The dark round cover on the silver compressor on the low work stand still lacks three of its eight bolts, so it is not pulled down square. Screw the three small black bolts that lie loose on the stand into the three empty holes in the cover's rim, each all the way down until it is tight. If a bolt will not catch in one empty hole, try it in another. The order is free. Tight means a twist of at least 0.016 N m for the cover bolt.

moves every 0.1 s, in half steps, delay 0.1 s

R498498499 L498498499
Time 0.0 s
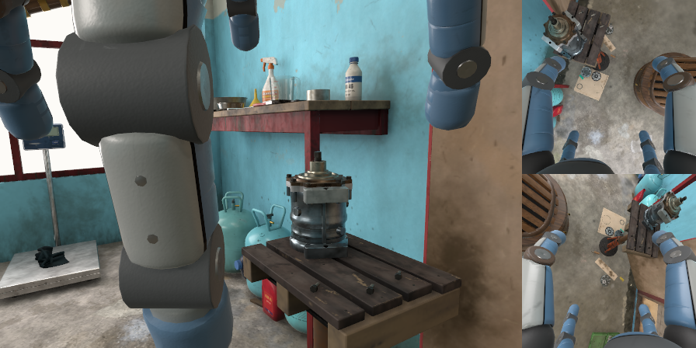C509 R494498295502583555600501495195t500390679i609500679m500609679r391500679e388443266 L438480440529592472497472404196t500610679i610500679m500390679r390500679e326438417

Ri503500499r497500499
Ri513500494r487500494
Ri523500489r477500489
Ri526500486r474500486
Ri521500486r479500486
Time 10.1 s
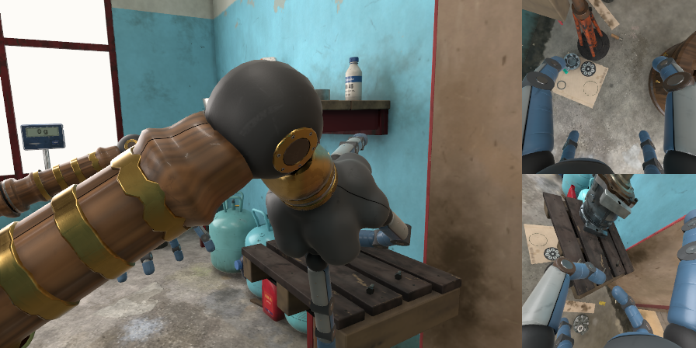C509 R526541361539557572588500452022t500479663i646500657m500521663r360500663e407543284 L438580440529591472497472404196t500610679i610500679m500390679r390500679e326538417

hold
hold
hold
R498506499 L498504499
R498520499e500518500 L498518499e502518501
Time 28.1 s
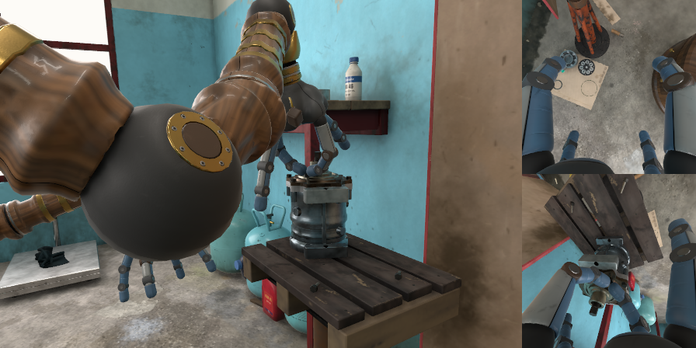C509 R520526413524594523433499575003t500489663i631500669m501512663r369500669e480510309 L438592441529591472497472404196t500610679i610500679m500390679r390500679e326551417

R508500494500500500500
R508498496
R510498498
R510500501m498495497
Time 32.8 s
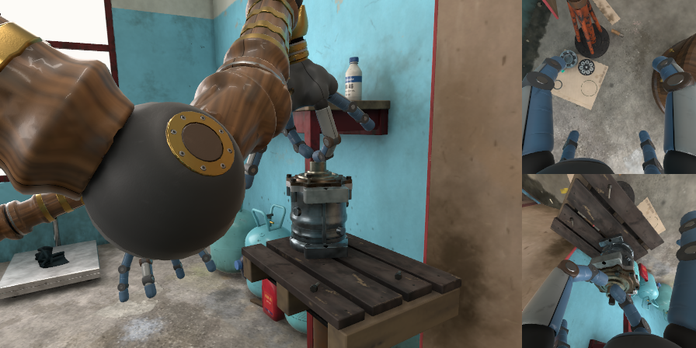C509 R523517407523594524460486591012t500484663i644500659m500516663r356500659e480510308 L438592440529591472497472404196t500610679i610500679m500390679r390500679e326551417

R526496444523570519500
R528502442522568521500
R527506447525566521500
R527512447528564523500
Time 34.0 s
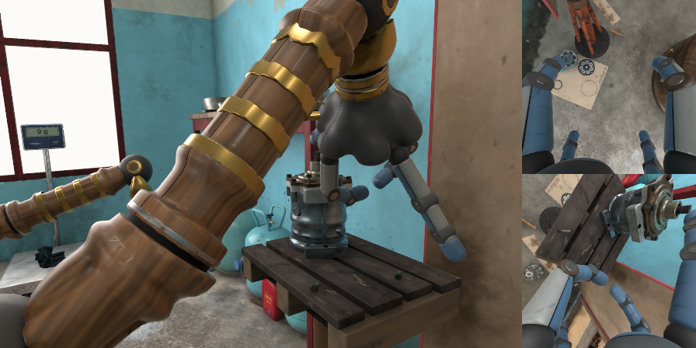C509 R539528374526578557589458517012t500484663i646500657m500516663r354500658e451539295 L438592440529591472497472404196t500610679i610500679m500390679r390500679e326551417

R519548469536544525500
R515556479529536522500 L500500500
R513562490525528521500
R510566503520520517500
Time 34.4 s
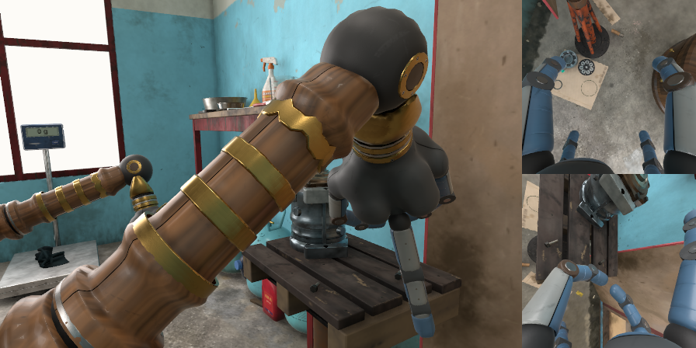C509 R544539368533567566594478475012t500484663i646500657m500516663r354500658e438547291 L438592440529592472497472404196t500610679i610500679m500390679r390500679e326551417

R509566511516514516500
R505558512513510513500
R505546509509508511500
R502532507506504508500
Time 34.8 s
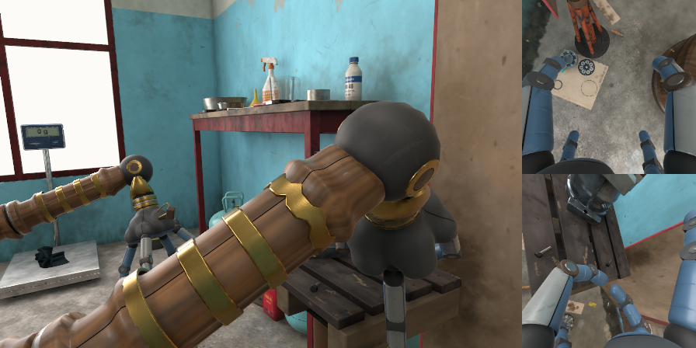C509 R546551369533563570593493463012t500484663i646500657m500516663r354500658e432549290 L438592441529592472497472404196t500610679i610500679m500390679r390500679e326551417

R502520504503502505500
R500508503502502501500
R499500502
L498498499
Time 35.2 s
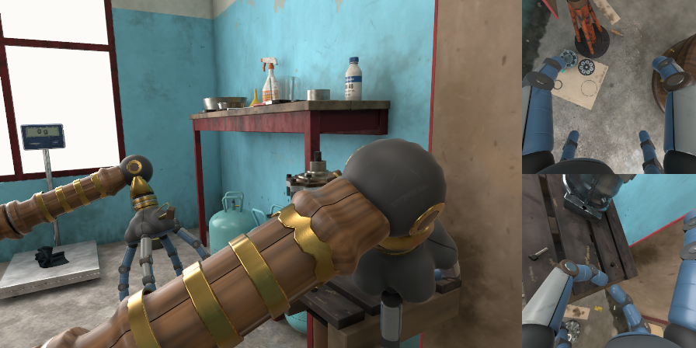C509 R547558371532562572591500459012t500484663i646500657m500516663r354500658e431550290 L438592441529592472497472404196t500610679i610500679m500390679r390500679e326551417

hold
R500498500t500497500m500502500
R503502505t500495500m500505500
R508508515503498500500
R516516531504498498500
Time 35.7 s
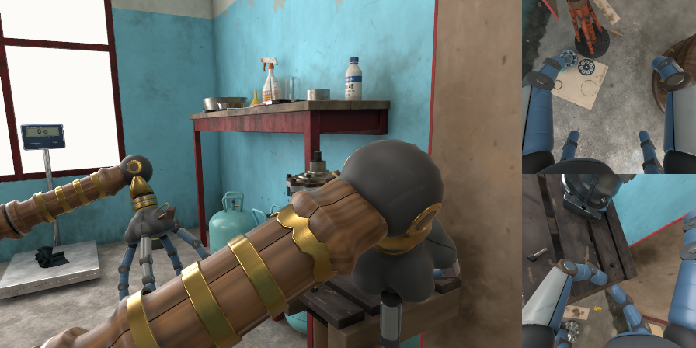C509 R547558371532562572591500459015t500482663i646500657m500517663r354500658e431549290 L438592440529592472497472404196t500610679i610500679m500390679r390500679e326551417

R521522541505498497500
R520524538505498497500
R517522530
R509514521
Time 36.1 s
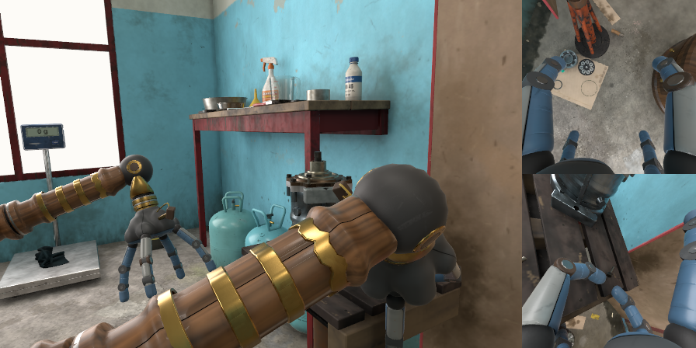C509 R551563379531559575592500461022t500479663i646500657m500521663r354500658e434548292 L438592441529592472497472404196t500610679i610500679m500390679r390500679e326551417

R504508511501500498500
hold
hold
hold
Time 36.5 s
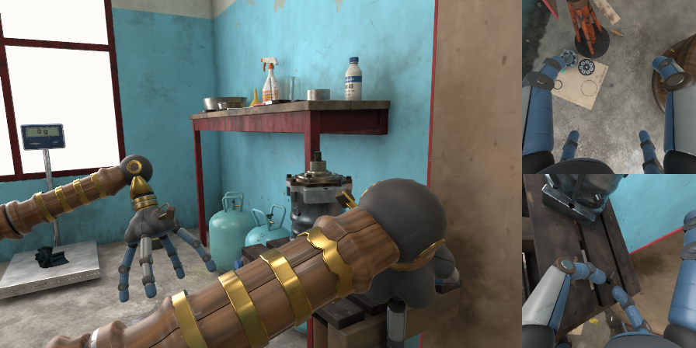C509 R553566383532558575592500461022t500479663i646500657m500521663r354500658e436547293 L438592440529592472497472404196t500610679i610500679m500390679r390500679e326551417

R500500497
R500504497
R500506500
R500506500
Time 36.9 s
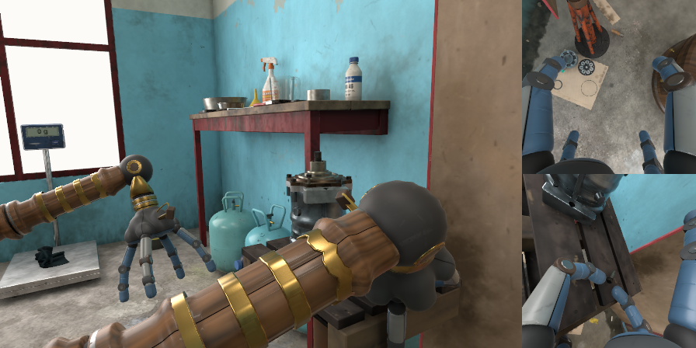C509 R553566382532558575592500461022t500479663i646500657m500521663r354500658e435548293 L438592440529592472497472404196t500610679i610500679m500390679r390500679e326551417

R498504499
R498508499
R498498499
hold
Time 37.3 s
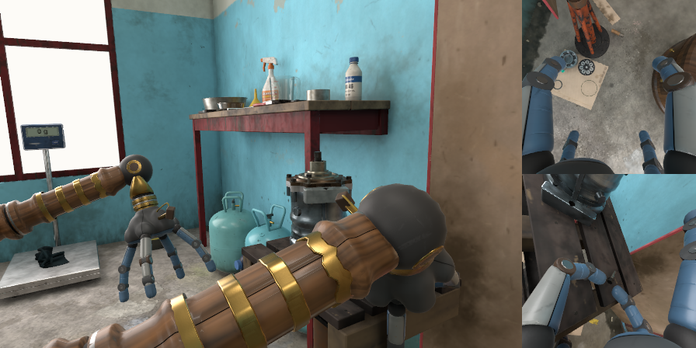C509 R553567383532557575592500461022t500480662i646500657m500521663r354500658e435548293 L438592440529591472497472404196t500610679i610500679m500390679r390500679e326551417

hold
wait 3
Rt500503500m500497500
Rt500505500m500495500
Rt500505500m500495500
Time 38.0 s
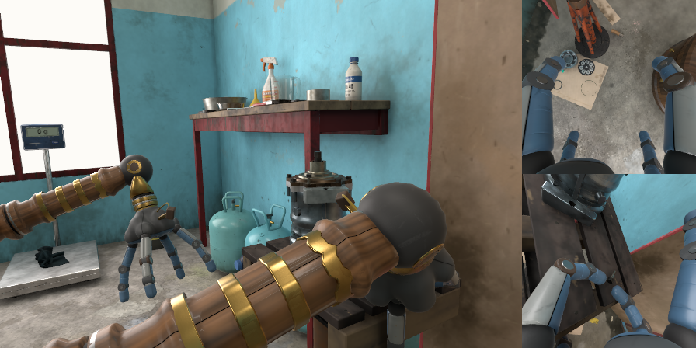C509 R553567383532558575592500461021t500480663i646500657m500520663r354500658e435548293 L438592440529592472497472404196t500610679i610500679m500390679r390500679e326551417

Rt500505500m500495500
Rt500505500m500495500
Rt500505500m500495500
Rt500505500m500495500
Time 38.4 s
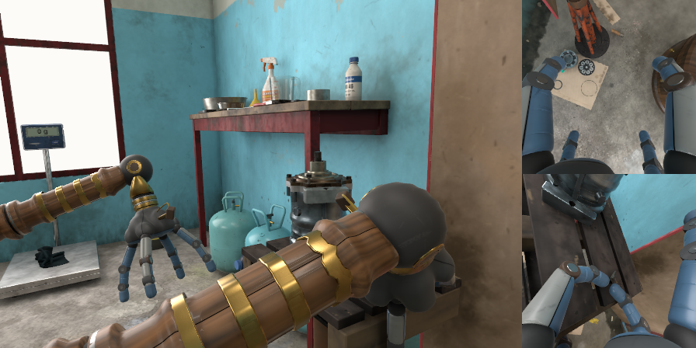C509 R553567382532558575592500461008t500487663i646500657m500514663r354500658e435548293 L438592440529592472497472404196t500610679i610500679m500390679r390500679e326551417

Rt500505500m500495500
Rt500501499m500498498
Rt500502496i497500503m500494494r502500502
Rt500503496i494500505r507500506
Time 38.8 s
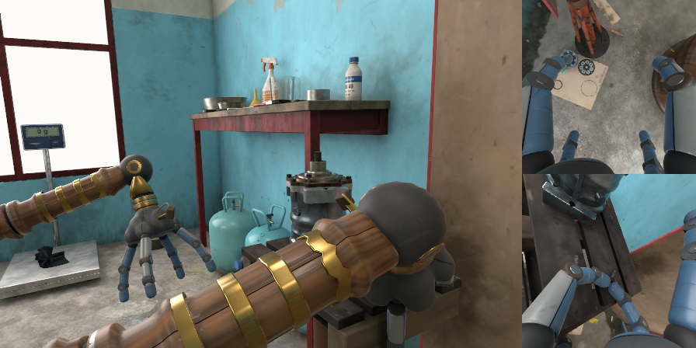C509 R553566382532558575592500461003t500490664i646500657m500512664r354500658e435548293 L438592440529592472497472404196t500610679i610500679m500390679r390500679e326551417

Rt500502498i492500506m499496496r508500507
Ri492500506m499496497
hold
Ri496500503
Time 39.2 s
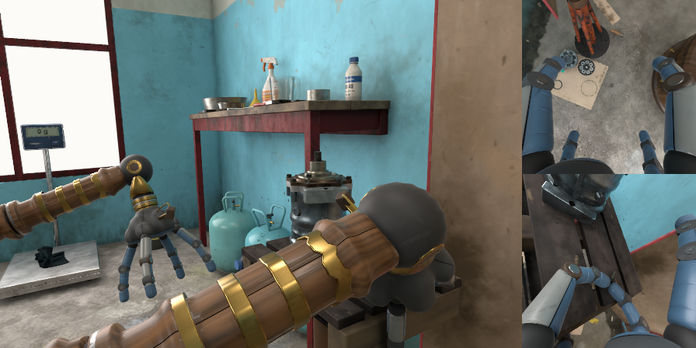C509 R553567383532558575592500461003t500489663i637500664m500512663r362500664e435548293 L438592440529592472497472404196t500610679i610500679m500390679r390500679e326551417

Ri496500503
hold
hold
hold
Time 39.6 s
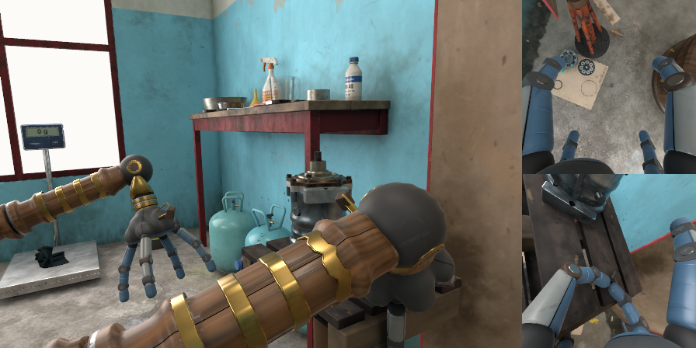C509 R553567383532558575592500461003t500489663i632500668m500512663r362500665e435548293 L438592440529592472497472404196t500610679i610500679m500390679r390500679e326551417

hold
R498496499
R498492496
R496482489
R491474479
R484468469
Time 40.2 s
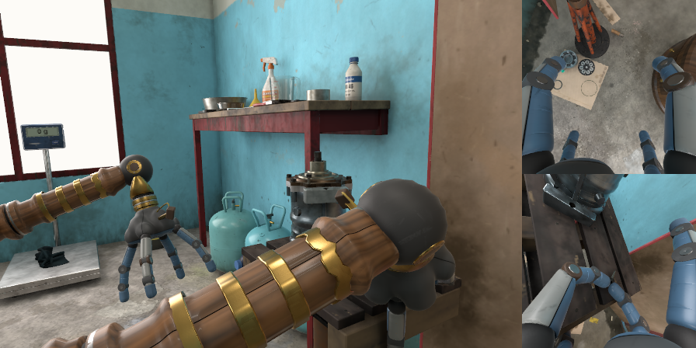C509 R552565382532558575592500461003t500489663i632500668m500512663r362500665e435548293 L438592440529592472497472404196t500610679i610500679m500390679r390500679e326551417

R481468463
R483476470
R488484480
R496490489
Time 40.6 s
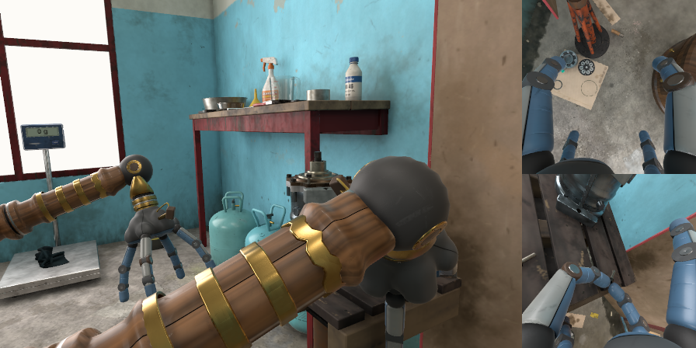C509 R549559375532558575592500461003t500489663i632500668m500512663r362500665e432549290 L438592440529591472497472404196t500610679i610500679m500390679r390500679e326551417

R498496496
hold
hold
R498488499498498499500
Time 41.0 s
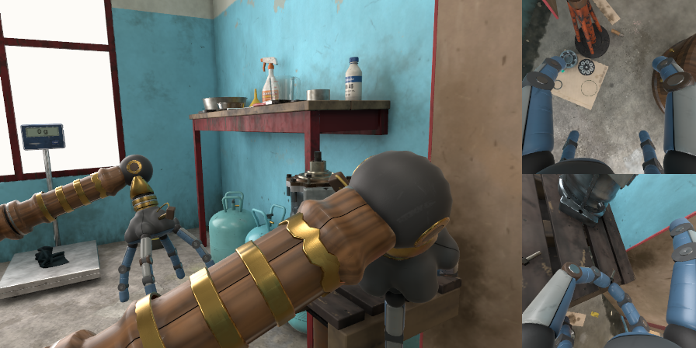C509 R548558373532558575592500461003t500489663i632500668m500512663r362500665e432549290 L438592440529592472497472404196t500610679i610500679m500390679r390500679e326551417

R498474496495498493500
R497454495491496489500
R494436495486494486500
R493416496480490480500
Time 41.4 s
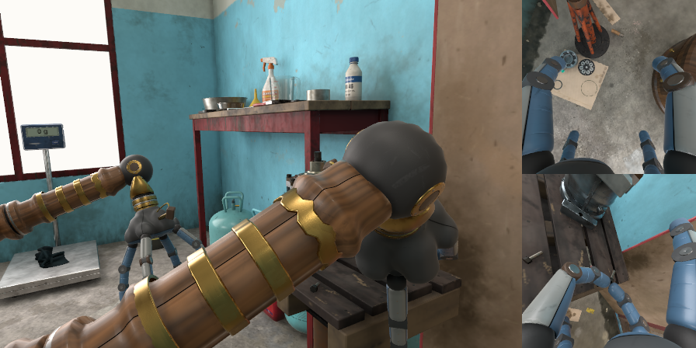C509 R548551373533560573593492464003t500489663i632500668m500512663r362500665e433549290 L438592440529592472497472404196t500610679i610500679m500390679r390500679e326551417

R487406503472484477500
R482404516465478473500i499500501m500496497
R476408532461472472500i497500502m500495497r501500501
R470416551454466474500t500503498i495500503r502500501
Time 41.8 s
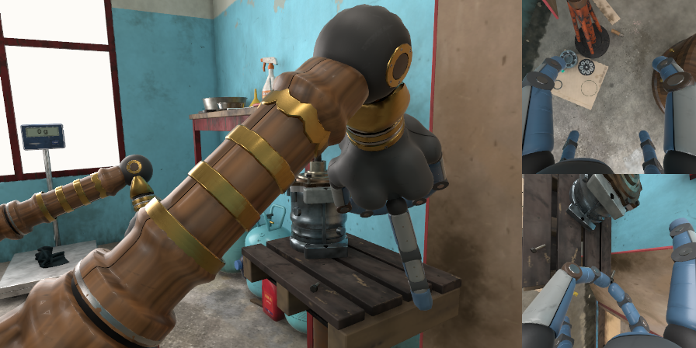C509 R545532374536568563593468481003t500489663i632500668m500512663r363500665e441545294 L438592440529592472497472404196t500610679i610500679m500390679r390500679e326551417

R464426564447460473500i494500504m500494496r503500502
R461430574443456471500i494500504r503500502
R459434577443456471500i495500503r506500504
R458442582445454475500i496500502r506500504e575420557
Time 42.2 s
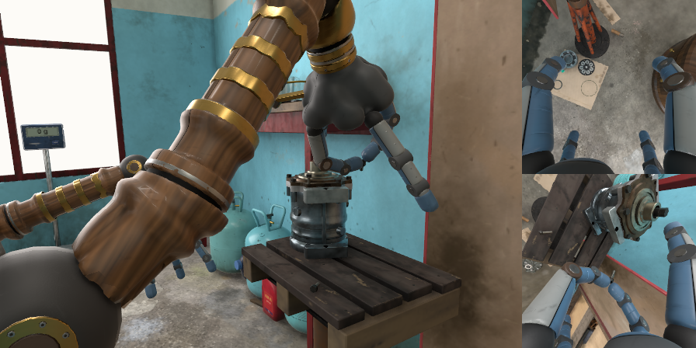C509 R538516388536582544583450525003t500489663i625500673m500512663r366500667e457534304 L438592440529592472497472404196t500610679i610500679m500390679r390500679e326551417

R458452587448454478500
R460464592451452480500t500504497i498500501r504500502
R457476597454450483500
R456488602458448485500r504500502e533422567
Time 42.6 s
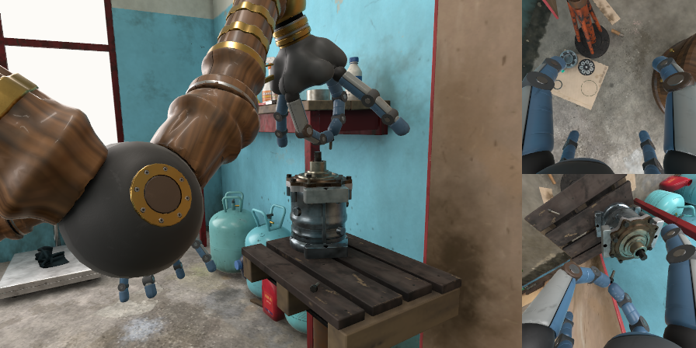C509 R529507407539589524557457570003t500489663i622500674m500512663r373500672e471516317 L438592441529592472497472404196t500610679i610500679m500390679r390500679e326551417

R458498603458446488500r505500502
R462504598461448491500
R464508593465452492500
R473518576471458491500
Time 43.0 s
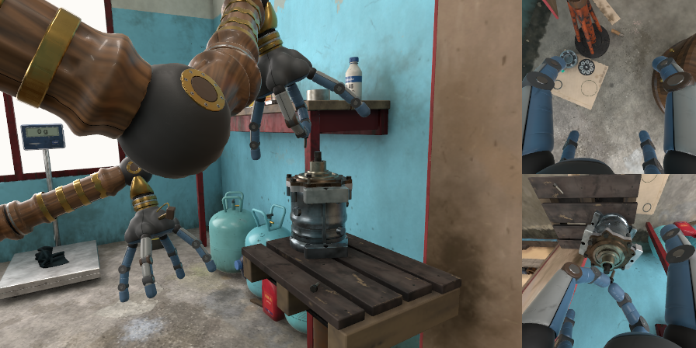C509 R520508429540591509521481596003t500489663i621500674m500512663r378500674e476499333 L438592441529592472497472404196t500610679i610500679m500390679r390500679e326551417

R481526557477466494500
R493534533484476497500
R500538518490484499500
R506536508494490500500
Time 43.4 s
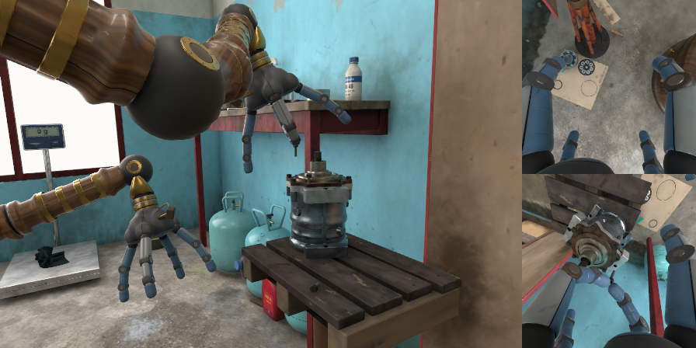C509 R517514440542590502498499600003t500489663i621500674m500512663r378500674e474490343 L438592441529591472497472404196t500610679i610500679m500390679r390500679e326551417

R504530501497494500500
R504522498498496499500m501495497
R503512497t500502498i503500498m501497498r497500499
R500504497i506500497m500497498r494500497
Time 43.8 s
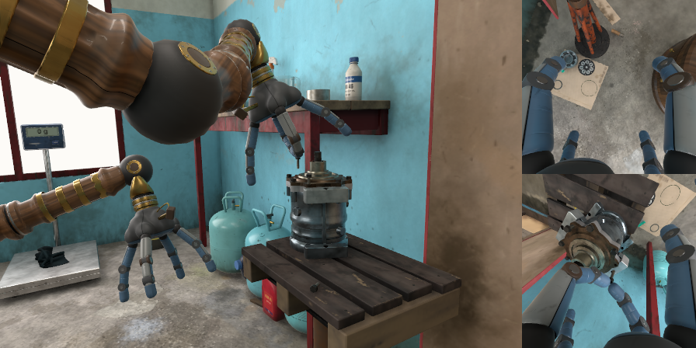C509 R519520441543590501493502600003t500489663i622500674m500512663r378500674e473491343 L438592441529591472497472404196t500610679i610500679m500390679r390500679e326551417

R500500497i507500496r493500497
Ri506500496r494500497
hold
hold
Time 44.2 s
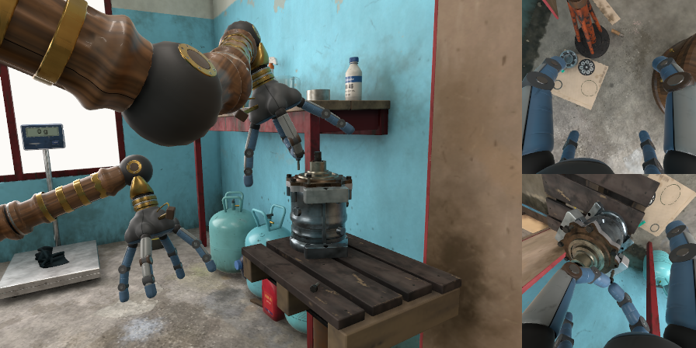C509 R519521441543590501493502600003t500489663i629500670m500512664r370500670e473492343 L438592441529591472497472404196t500610679i610500679m500390679r390500679e326551417

Ri502500499r499500499
hold
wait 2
R500502494501500508500
R501506493501500517500
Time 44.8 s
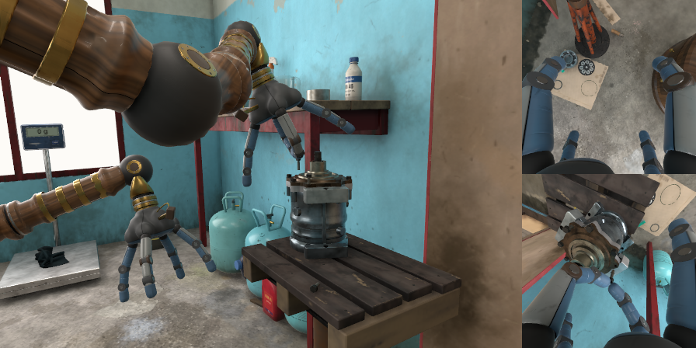C509 R519521441542591501493502600003t500489663i631500669m500512664r369500669e473492343 L438592441529591472497472404196t500610679i610500679m500390679r390500679e326551417

R502508494503500515500
R501506496501498511500
hold
R498498499502500501500
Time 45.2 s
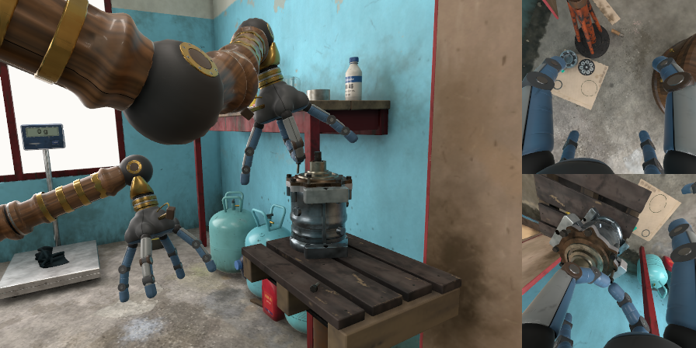C509 R519523440532595502492500600003t500489663i631500669m500512664r369500669e474491343 L438592441529591472497472404196t500610679i610500679m500390679r390500679e326551417

hold
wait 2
R500500497
Rt500502499m500496497
R501500498
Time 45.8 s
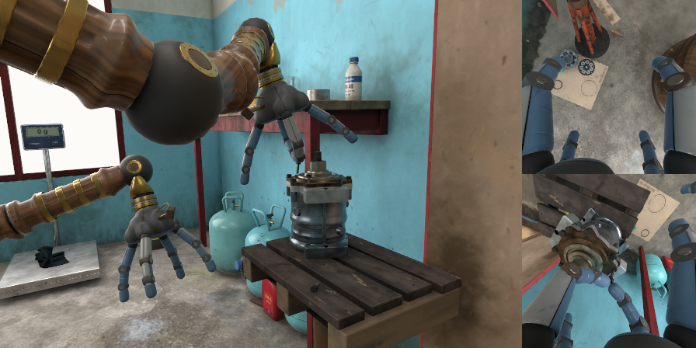C509 R519523440532595503493500600003t500489663i631500669m500512664r369500669e474492343 L438592441529591472497472404196t500610679i610500679m500390679r390500679e326551417

R501500498
R501502498
R501502498
hold
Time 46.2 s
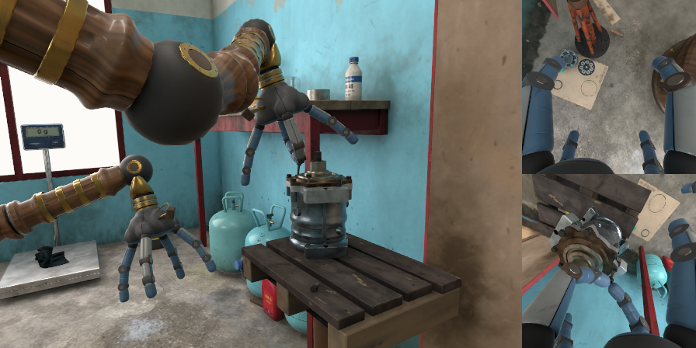C509 R519524440532595503493500600003t500489663i631500669m500512663r369500669e474492343 L438592441529591472497472404196t500610679i610500679m500390679r390500679e326551417

R500502500
hold
R500502497
R500498497
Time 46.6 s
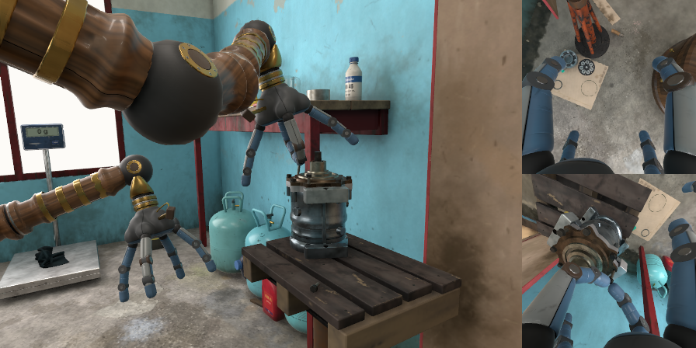C509 R520524441532595503493500600003t500489663i631500669m500512663r369500669e473492343 L438592441529591472497472404196t500610679i610500679m500390679r390500679e326551417

hold
hold
hold
hold
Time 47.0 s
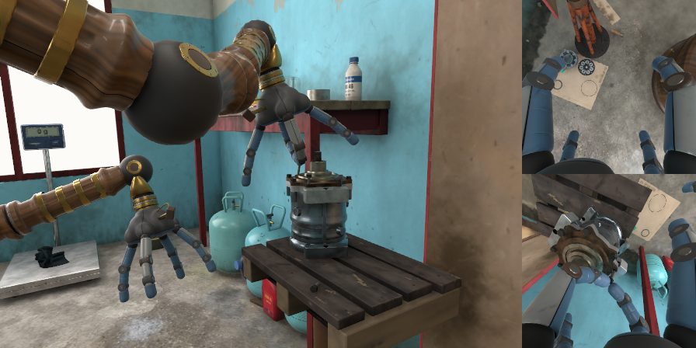C509 R520524441532595503493500600003t500489663i631500669m500512663r369500669e474492343 L438592441529591472497472404196t500610679i610500679m500390679r390500679e326551417

hold
R498496496
R497494495
R498494496
hold
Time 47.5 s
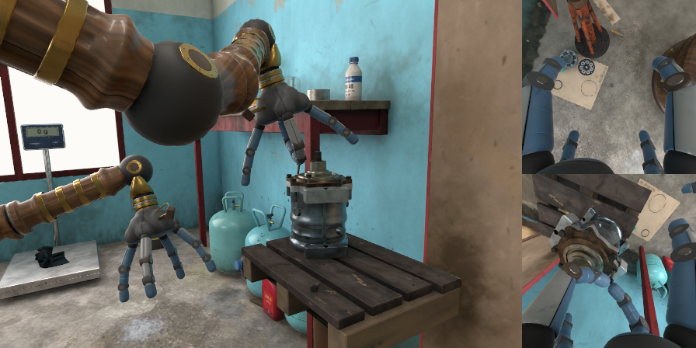C509 R519523440532595503493500600003t500489663i631500669m500512663r369500669e474492343 L438592441529591472497472404196t500610679i610500679m500390679r390500679e326551417

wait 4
R500500497
hold
R498502499t500503498m501497498
R498502499
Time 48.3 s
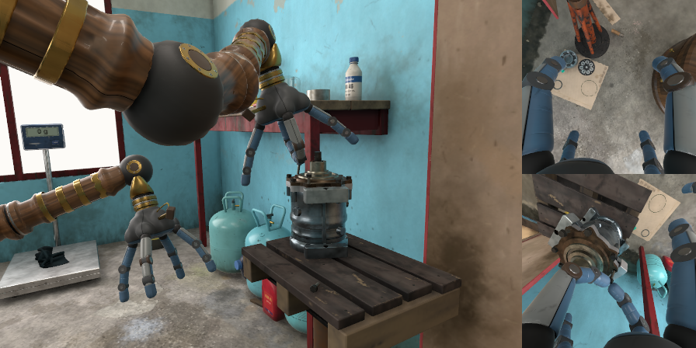C509 R519524440532595503493500600003t500489663i631500669m500512663r369500669e474492343 L438592441529591472497472404196t500610679i610500679m500390679r390500679e326551417

hold
R500500497
R500502497498500499500
R497502497498500496500
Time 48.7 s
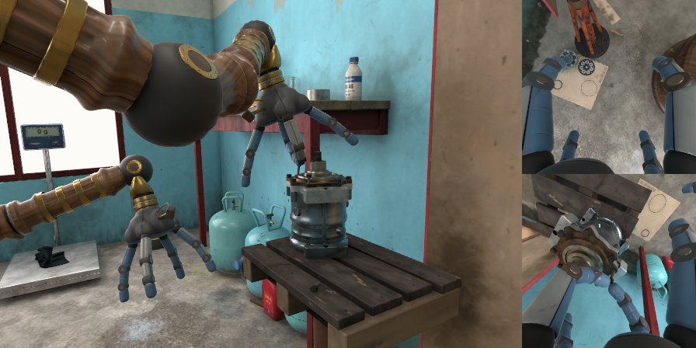C509 R519524440532595503493500600003t500489663i631500669m500512663r369500669e473492343 L438592441529591472497472404196t500610679i610500679m500390679r390500679e326551417

R496502499500500494500
R497502497501500493500
R497502497499500492500
R497502497498500493500
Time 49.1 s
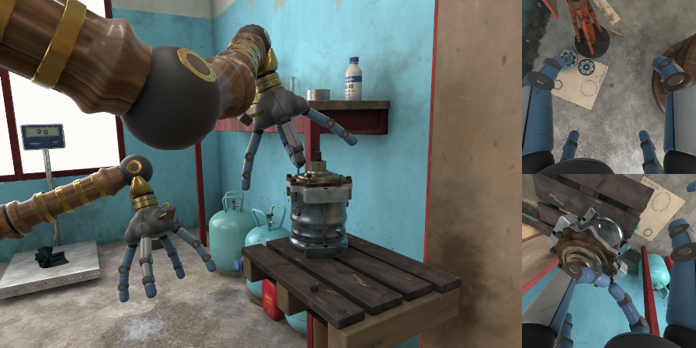C509 R519525440536593502493501600003t500489663i631500669m500512663r369500669e473493342 L438592441529591472497472404196t500610679i610500679m500390679r390500679e326551417

R498502499
R498504499501500498500
hold
R500498497500500500500
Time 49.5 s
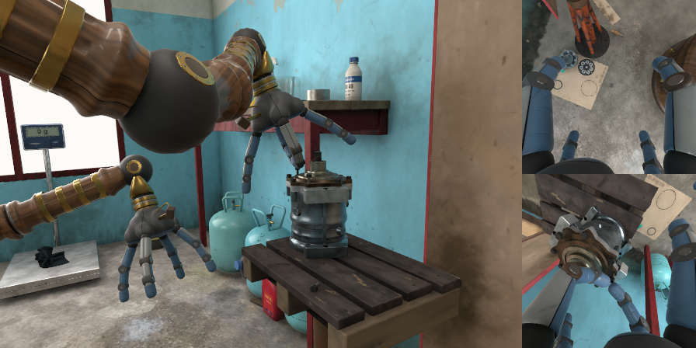C509 R519526440539592501493502600003t500489663i631500669m501512663r369500669e473494342 L438592441529591472497472404196t500610679i610500679m500390679r390500679e326551417

Rm499496498
hold
hold
hold
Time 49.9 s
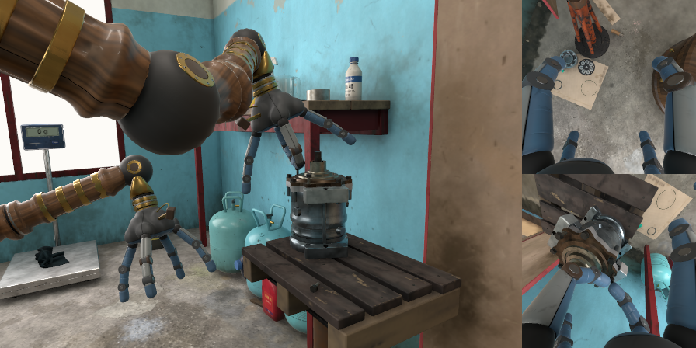C509 R519526440539592501493502600003t500489663i631500669m501512663r369500669e473494342 L438592441529591472497472404196t500610679i610500679m500390679r390500679e326551417

hold
R500498500
R499498502
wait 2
R500496500t500501499m500498499
R500496497t500501500m500501500
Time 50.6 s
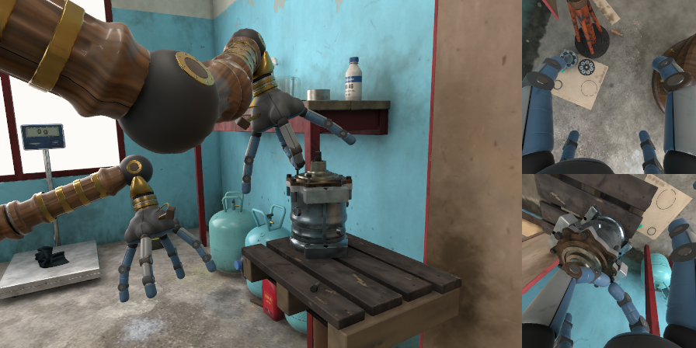C509 R519526440539592501493502600003t500489664i631500669m501511663r369500669e473494342 L438592440529591472497472404196t500610679i610500679m500390679r390500679e326551417

Rt500499500
R500496497t500498500m500502500
R498492499t500497500m500503500
R497488497500502500500t500496500i507500495m500504500r493500495
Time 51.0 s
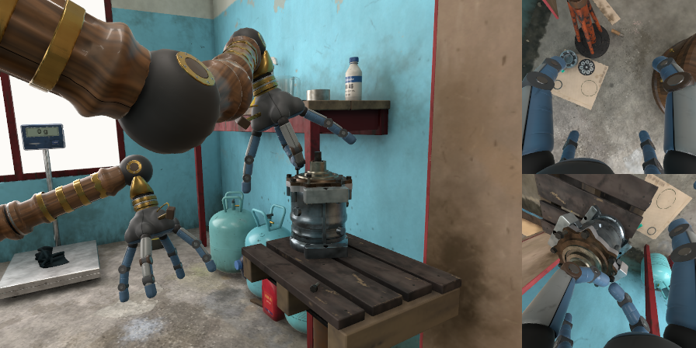C509 R519526440539592501493502600006t500487664i631500669m501512663r369500669e473494342 L438592441529591472497472404196t500610679i610500679m500390679r390500679e326551417

R495478493506506500500t500497499i511500492r489500492
R494470485510512501500i511500492r489500491
R491466467516522503500t500500499i508500494r492500493
R489468451522532505500m499500500r495500496
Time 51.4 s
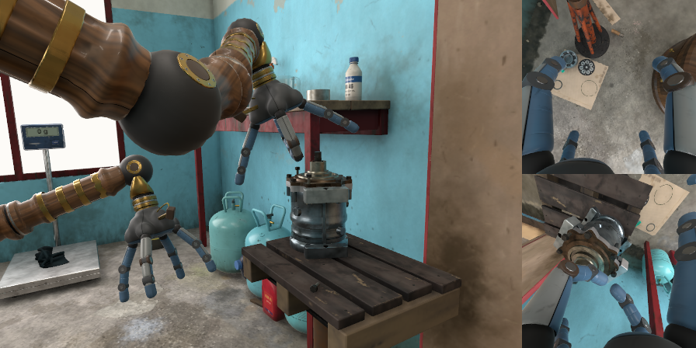C509 R518521438539592503500496600012t500484663i642500661m501516663r359500661e473494341 L438592441529591472497472404196t500610679i610500679m500390679r390500679e326551417

R487476434526538506500i502500498
R488482424529544506500e503552440
R488490414532548506500i501500499e524540416
R487496406532550509500i504500496e532532396
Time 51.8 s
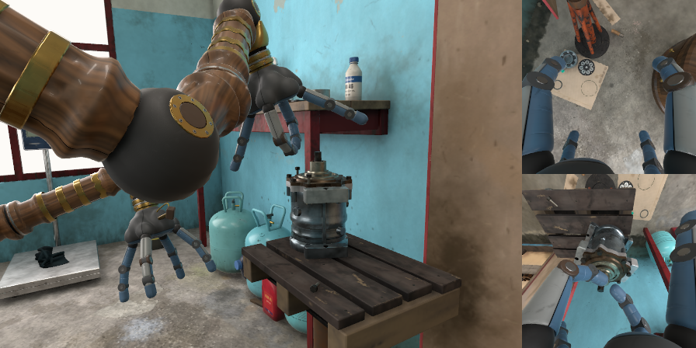C509 R515516424538592512530476592012t500484663i643500660m500516663r354500658e473505331 L438592441529591472497472404196t500610679i610500679m500390679r390500679e326551417

R488502399535552511500i504500496r500500499e518542395
R488510393540554515500e487566400
R488518393541552516500i504500496r499500499e454588409
R488522399543548518500e428594421
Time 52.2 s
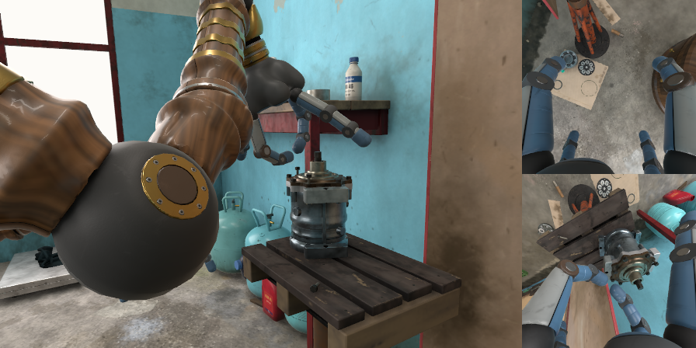C509 R512517403538589524564456563012t500484663i643500660m500516663r355500658e475516308 L438592441529591472497472404196t500610679i610500679m500390679r390500679e326551417

R490528406543546520500e413594430
R491532414541540519500
R490534421540536518500
R490534424540536518500
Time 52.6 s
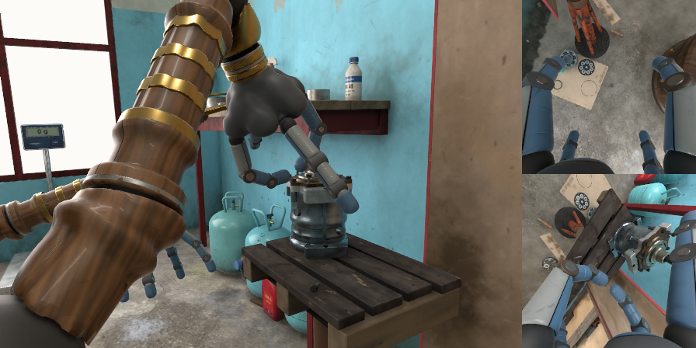C509 R510523384536584541585452523012t500484663i643500660m500516663r354500657e457537292 L438592440529591472497472404196t500610679i610500679m500390679r390500679e326551417

R491536427540536518500
R491536430540534518500
R494540435540532518500
R495546441541530516500
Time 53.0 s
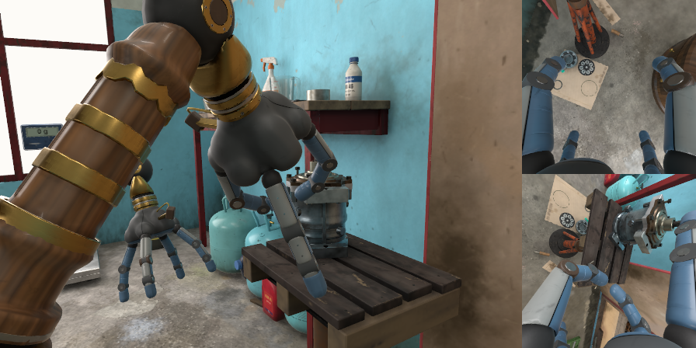C509 R508530369538574556592464486012t500484663i643500660m500516663r354500657e429551284 L438592440529591472497472404196t500610679i610500679m500390679r390500679e326551417

R496554452538528516500
R500560469537524515500
R503566487534518513500
R506570502529512512500
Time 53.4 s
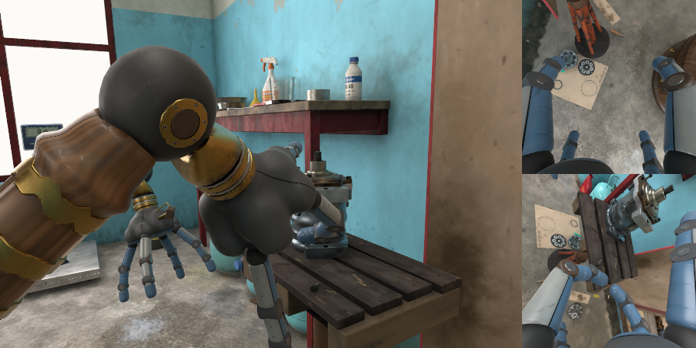C509 R508542361541560568590484460012t500484663i643500660m500516663r354500657e400556284 L438592440529591472497472404196t500610679i610500679m500390679r390500679e326551417

R508564509524508509500
R505552509519506508500
R502538507515504504500
R502524504509502502500
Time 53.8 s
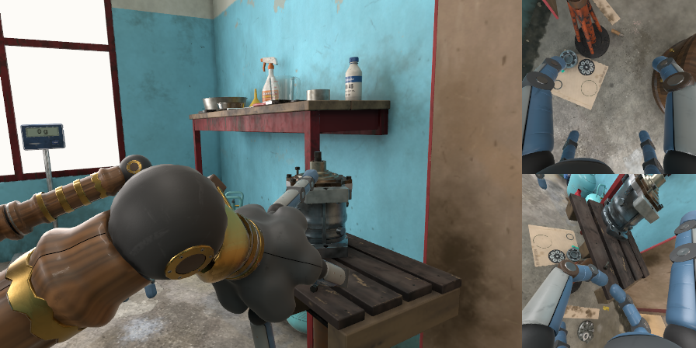C509 R510554363541552575589497454012t500484663i643500660m500516663r354500657e387556285 L438592440529592472497472404196t500610679i610500679m500390679r390500679e326551417

R500512503504502501500
R500504500
R500500500500500500500
hold
